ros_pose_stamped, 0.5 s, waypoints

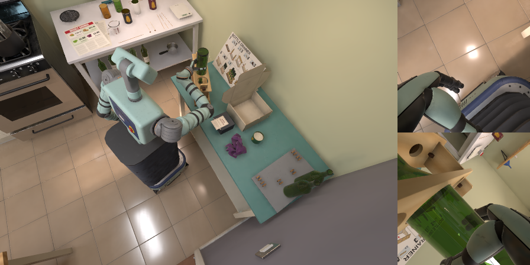R 591 65 1056, 89 -46 -2, 46 89 1, 65, tips 13 1 105, 18 80 106, 5 76 106. L 33 268 468, 15 -77 -62, -1 -63 78, 81, tips 13 10 103, 18 -89 104, 3 -90 105. Base. Camera -153 -609 2036, 33 29 -90, 72 -69 4
right_pose: {position: {x: 0.5907, y: 0.0647, z: 1.0556}, orientation: {x: 0.171, y: 0.692, z: -0.163, w: 0.682}}
right_gripper: {position: 0.0651}
right_thumb: {thumb_x: 0.0134, thumb_y: 0.0005, thumb_z: 0.1046}
right_index: {index_x: 0.0177, index_y: 0.0799, index_z: 0.1055}
right_middle: {middle_x: 0.0046, middle_y: 0.0764, middle_z: 0.1058}
left_pose: {position: {x: 0.0326, y: 0.2684, z: 0.4679}, orientation: {x: 0.899, y: 0.027, z: 0.069, w: 0.432}}
left_gripper: {position: 0.0806}
left_thumb: {thumb_x: 0.0128, thumb_y: 0.0103, thumb_z: 0.1033}
left_index: {index_x: 0.0178, index_y: -0.0890, index_z: 0.1043}
left_middle: {middle_x: 0.0035, middle_y: -0.0895, middle_z: 0.1053}
base: {forward: 0.0000, left: 0.0000, turn_left: 0.000}

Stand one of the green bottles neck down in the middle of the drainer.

right_pose: {position: {x: 0.5923, y: 0.0633, z: 1.0153}, orientation: {x: 0.171, y: 0.693, z: -0.163, w: 0.681}}
right_gripper: {position: 0.0505}
right_thumb: {thumb_x: 0.0135, thumb_y: 0.0361, thumb_z: 0.1017}
right_index: {index_x: 0.0170, index_y: 0.0594, index_z: 0.1065}
right_middle: {middle_x: 0.0047, middle_y: 0.0624, middle_z: 0.1038}
left_pose: {position: {x: 0.0326, y: 0.2684, z: 0.4679}, orientation: {x: 0.899, y: 0.027, z: 0.069, w: 0.431}}
left_thumb: {thumb_x: 0.0127, thumb_y: 0.0102, thumb_z: 0.1033}
left_middle: {middle_x: 0.0034, middle_y: -0.0894, middle_z: 0.1053}
